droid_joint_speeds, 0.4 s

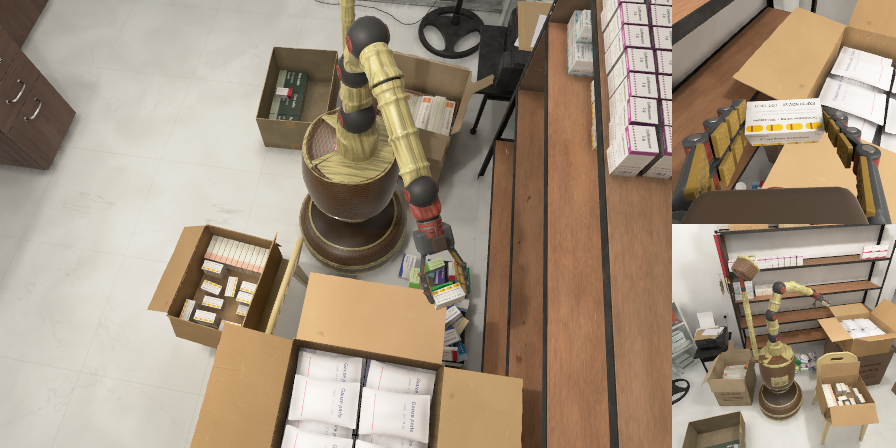R joints 61 -2 16 102 -4 10 4, 373 -616 1085, 39 -71 -59, -88 -48 1, 80. Torso joints 33. Base. Camera 212 -1007 2323, -12 39 -91, 98 18 -5

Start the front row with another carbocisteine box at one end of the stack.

[-0.47, -0.12, -0.02, 0.04, 0.00, 0.07, -0.01, 0.42, 0.000, 0.000, 0.000, 0.000]
